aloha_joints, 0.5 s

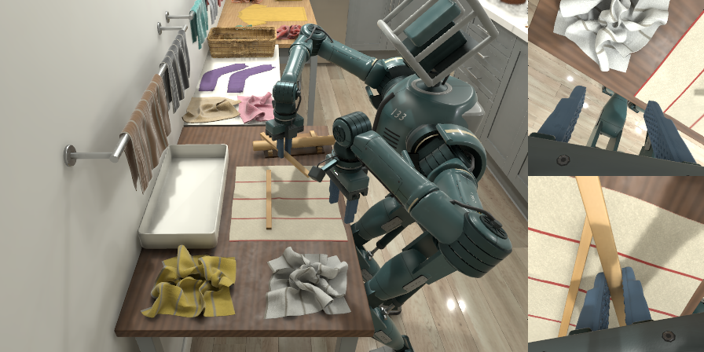R joints 112 28 -107 108 -73 79 -46, 408 -79 111, 0 -1 -100, -86 -51 0, 15. L joints 132 75 -103 132 -64 103 -101, 291 286 202, 0 1 -100, 34 -94 -1, 63. Torso joints 296. Base. Camera 457 972 819, 1 -80 -61, -100 0 -2
[2.308, 1.314, -1.806, 2.308, -1.109, 1.804, -1.770, 0.57, 1.962, 0.490, -1.872, 1.886, -1.277, 1.372, -0.795, 0.13, 0.296, 0.000, 0.000, 0.000]

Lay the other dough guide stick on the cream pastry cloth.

[2.308, 1.315, -1.806, 2.308, -1.109, 1.803, -1.770, 0.57, 1.919, 0.234, -1.905, 1.693, -1.257, 1.291, -0.385, 0.00, 0.297, 0.000, 0.000, 0.000]
